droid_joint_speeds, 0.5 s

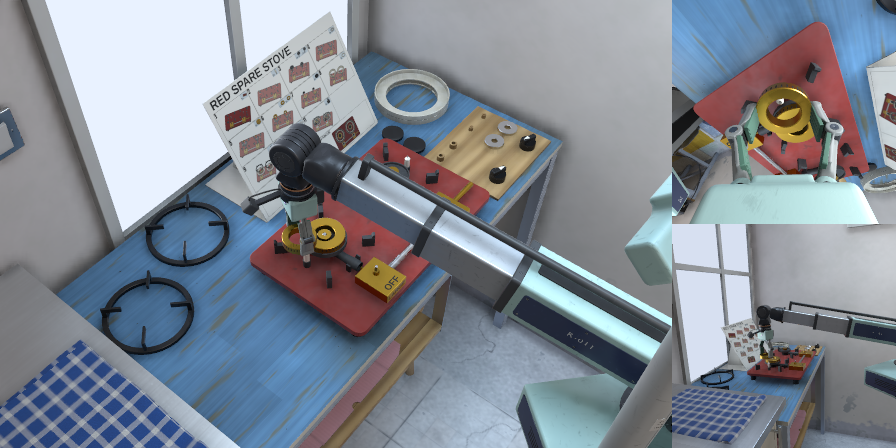R joints -51 101 139 139 0 -101 -53, 504 566 136, 0 0 -100, 97 25 0, 63. Torso joints 536. Base. Camera -433 630 1241, 65 -9 -75, -14 -99 0

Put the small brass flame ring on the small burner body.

[0.32, 0.00, -0.007, -0.008, 0.00, -0.01, -0.26, 0.45, 0.000, 0.000, 0.000, 0.000]
